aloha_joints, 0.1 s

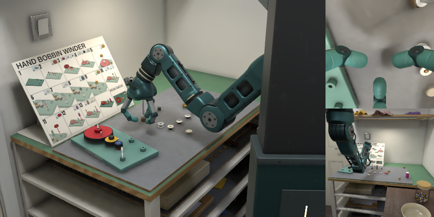R joints -54 33 100 27 -102 148, 320 416 51, 1 -1 -100, 16 -99 2, 35, tips 0 -26 136, 22 13 136, -22 13 136. Torso joints 613. Base. Camera -954 266 664, 91 6 -40, 6 -100 -2
[-0.949, 0.576, 1.747, 0.472, -1.776, 2.582, 0.24, 0.000, -0.026, 0.136, 0.022, 0.013, 0.136, -0.022, 0.013, 0.136, 0.613, 0.000, 0.000, 0.000]

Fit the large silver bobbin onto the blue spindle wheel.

[-0.896, 0.540, 1.799, 0.420, -1.761, 2.653, 0.24, 0.000, -0.026, 0.137, 0.023, 0.013, 0.136, -0.023, 0.013, 0.136, 0.613, 0.000, 0.000, 0.000]
